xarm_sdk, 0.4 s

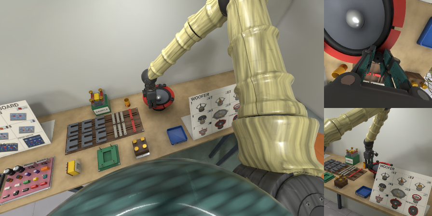R 703 -155 131, 1 0 -100, -100 6 -1, 23. Base. Head -19 52. Camera 121 -25 846, 58 -20 -79, -33 -94 0
arm.set_servo_cartesian([703.3, -155.0, 131.0, -179.6, -0.2, -93.5])
arm.set_gripper_position(177)
base.move(0.0, 0.0, 0.0)
head.move(-19.2, 52.0)

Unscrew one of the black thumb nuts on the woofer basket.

arm.set_servo_cartesian([703.4, -155.2, 130.7, -179.7, -0.2, -49.5])
arm.set_gripper_position(277)
